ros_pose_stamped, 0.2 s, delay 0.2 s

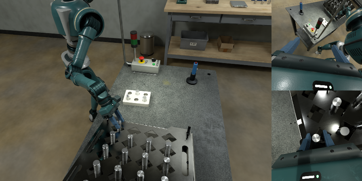R -103 -743 129, 14 -56 -82, -77 -58 26, 42. L 440 71 488, -20 -77 -61, -98 16 12, 110. Base. Camera -307 -1220 827, 40 61 -68, 81 -59 -5
right_pose: {position: {x: -0.1026, y: -0.7428, z: 0.1294}, orientation: {x: 0.869, y: -0.393, z: 0.187, w: 0.236}}
right_gripper: {position: 0.0421}
left_pose: {position: {x: 0.4401, y: 0.0713, z: 0.4882}, orientation: {x: 0.602, y: -0.665, z: 0.243, w: 0.368}}
left_gripper: {position: 0.1100}
base: {forward: 0.0000, left: 0.0000, turn_left: 0.000}

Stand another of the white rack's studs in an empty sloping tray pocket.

right_pose: {position: {x: -0.0972, y: -0.7379, z: 0.1498}, orientation: {x: 0.868, y: -0.393, z: 0.187, w: 0.236}}
left_pose: {position: {x: 0.4401, y: 0.0714, z: 0.4879}, orientation: {x: 0.602, y: -0.665, z: 0.243, w: 0.368}}
base: {forward: -0.0002, left: 0.0001, turn_left: 0.000}
